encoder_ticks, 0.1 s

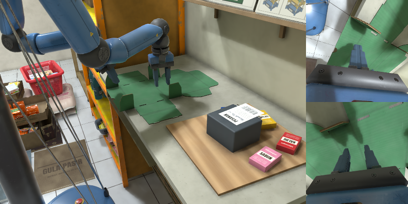R joints -20 16 79 0 -96 -53, 509 -56 920, 0 0 -100, -96 29 0, 39. L joints -39 -17 116 -13 -85 -38, 348 61 932, 33 1 -94, 92 23 32, 0. Torso joints 822. Base. Camera -18 -949 1401, 41 77 -48, 86 -50 -6
1815,2233,2952,2046,959,1446,39,1604,1858,3369,1905,1082,1617,0,822,0,0,2048

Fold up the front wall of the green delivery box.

1810,2232,2947,2046,965,1354,78,1557,1812,3378,1895,1153,1513,40,822,0,0,2048
